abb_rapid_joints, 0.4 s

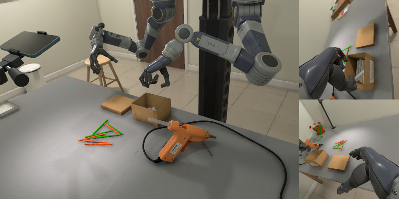R joints 91 42 -52 93 95 -91 5, 409 -343 143, -1 81 -59, 100 1 0, 96, tips 15 -12 123, 21 106 124, 4 107 126, -12 107 122, -28 104 102. L joints 28 64 -73 106 49 -76 10, 478 2 124, 19 8 -98, -58 82 -4, 27, tips 16 -18 108, 16 -77 108, 7 -44 74, -10 -40 66, -21 -39 59. Torso joints 469. Camera 1135 519 551, -66 -56 -50, -60 79 -9
T_ROB_R: MoveAbsJ [91.2,41.6,-52.5,92.6,95.2,-91.4,5.3], vmax, fine, tool0;
T_ROB_R: g_MoveTo 96.0;
T_ROB_R: Set_thumb [15.1,-12.3,122.9];
T_ROB_R: Set_index [20.9,105.8,124.1];
T_ROB_R: Set_middle [4.2,106.6,125.7];
T_ROB_R: Set_ring [-12.4,106.6,121.6];
T_ROB_R: Set_little [-27.8,104.5,102.1];
T_ROB_L: MoveAbsJ [27.9,64.3,-72.5,106.4,49.0,-76.1,10.2], vmax, fine, tool0;
T_ROB_L: g_MoveTo 27.5;
T_ROB_L: Set_thumb [16.2,-18.0,108.3];
T_ROB_L: Set_index [16.0,-77.1,108.4];
T_ROB_L: Set_middle [6.5,-43.8,73.7];
T_ROB_L: Set_ring [-10.1,-40.2,65.9];
T_ROB_L: Set_little [-21.4,-39.1,59.4];
Set_torso [469.2];

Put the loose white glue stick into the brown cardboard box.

T_ROB_R: MoveAbsJ [91.2,41.6,-52.5,92.6,95.2,-91.3,5.3], vmax, fine, tool0;
T_ROB_R: Set_thumb [15.1,-12.8,123.0];
T_ROB_R: Set_index [20.7,106.0,124.4];
T_ROB_R: Set_middle [4.3,106.6,125.8];
T_ROB_R: Set_ring [-12.5,106.4,122.0];
T_ROB_R: Set_little [-28.2,104.9,101.8];
T_ROB_L: MoveAbsJ [27.9,68.0,-71.4,123.1,43.1,-85.0,21.1], vmax, fine, tool0;
T_ROB_L: g_MoveTo 32.2;
T_ROB_L: Set_thumb [15.4,-14.2,108.5];
T_ROB_L: Set_index [15.4,-79.5,109.0];
T_ROB_L: Set_middle [6.5,-43.2,73.0];
T_ROB_L: Set_ring [-10.1,-40.3,65.8];
T_ROB_L: Set_little [-21.1,-39.1,59.4];
